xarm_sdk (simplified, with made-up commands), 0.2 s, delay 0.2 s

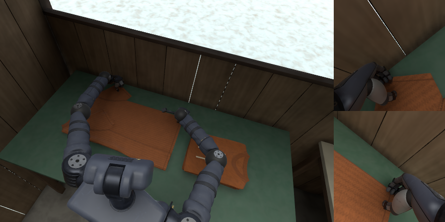R 678 41 17, 2 1 -100, 99 17 2, 24, tips 15 27 125, 21 67 125, 4 66 125, -13 67 122, -28 69 109. L 711 530 16, 2 0 -100, -99 -11 -2, 31, tips 15 -24 125, 21 -70 125, 4 -70 125, -13 -70 121, -28 -72 109. Base. Camera -48 -152 1078, 56 22 -80, 45 -89 7
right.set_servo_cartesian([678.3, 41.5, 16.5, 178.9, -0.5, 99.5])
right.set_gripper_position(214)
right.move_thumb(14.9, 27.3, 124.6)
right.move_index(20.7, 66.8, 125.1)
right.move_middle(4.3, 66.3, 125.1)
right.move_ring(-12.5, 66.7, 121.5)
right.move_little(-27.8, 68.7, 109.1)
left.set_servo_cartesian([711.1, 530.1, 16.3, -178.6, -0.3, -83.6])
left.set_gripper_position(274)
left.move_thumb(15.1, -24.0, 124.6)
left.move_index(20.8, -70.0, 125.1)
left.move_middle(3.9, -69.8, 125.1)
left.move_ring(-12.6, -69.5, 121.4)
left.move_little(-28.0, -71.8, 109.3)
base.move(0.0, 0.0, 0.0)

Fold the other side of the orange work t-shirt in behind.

right.set_servo_cartesian([673.9, 40.1, 11.0, 178.9, -0.4, 99.5])
right.set_gripper_position(102)
right.move_thumb(15.1, 33.4, 124.3)
right.move_index(20.7, 60.3, 125.2)
right.move_middle(4.3, 58.1, 125.2)
right.move_ring(-12.5, 58.5, 121.6)
right.move_little(-27.9, 60.4, 109.1)
left.set_servo_cartesian([705.9, 529.1, 11.9, -178.7, -0.3, -83.6])
left.set_gripper_position(155)
left.move_thumb(14.6, -31.2, 124.5)
left.move_index(20.7, -63.5, 125.1)
left.move_middle(3.9, -61.5, 125.1)
left.move_ring(-12.6, -61.3, 121.4)
left.move_little(-27.6, -63.5, 109.3)
base.move(0.2, 0.0, 0.0)
